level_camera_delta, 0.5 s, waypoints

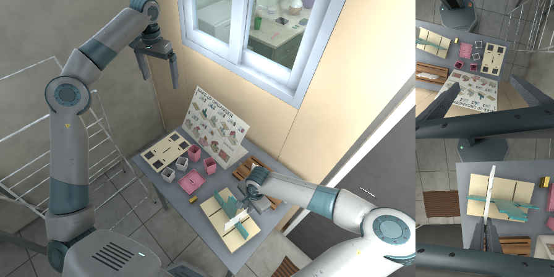R 156 904 334, 0 100 0, -56 0 83, 4. L -195 538 716, 0 100 0, -91 0 42, 128. Base. Camera 1088, -1 79 62, 100 2 0

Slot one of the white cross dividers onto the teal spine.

R500512500500500500496 L500500500 B500500500
